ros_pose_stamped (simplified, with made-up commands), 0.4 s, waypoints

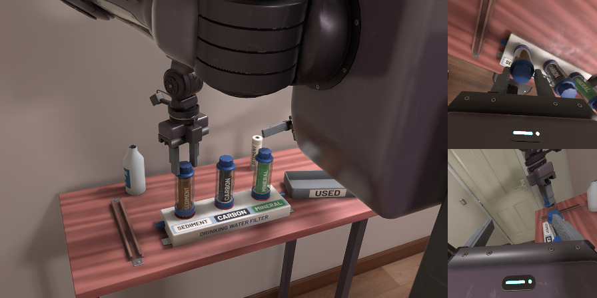R 463 -95 247, -15 99 -7, 92 12 -37, 110. L 519 130 178, -1 0 -100, 34 -94 0, 45. Base. Camera -275 414 696, 78 -38 -49, -42 -91 4
right_pose: {position: {x: 0.4630, y: -0.0951, z: 0.2474}, orientation: {x: -0.572, y: -0.455, z: -0.338, w: 0.592}}
right_gripper: {position: 0.1100}
left_pose: {position: {x: 0.5189, y: 0.1300, z: 0.1781}, orientation: {x: 0.985, y: 0.175, z: -0.003, w: 0.001}}
left_gripper: {position: 0.0448}
base: {forward: 0.0000, left: 0.0000, turn_left: 0.000}

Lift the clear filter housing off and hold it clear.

right_pose: {position: {x: 0.4630, y: -0.0949, z: 0.2474}, orientation: {x: -0.573, y: -0.455, z: -0.338, w: 0.592}}
left_pose: {position: {x: 0.5194, y: 0.1299, z: 0.1780}, orientation: {x: 0.968, y: -0.251, z: -0.004, w: 0.000}}
base: {forward: 0.0001, left: 0.0001, turn_left: 0.000}
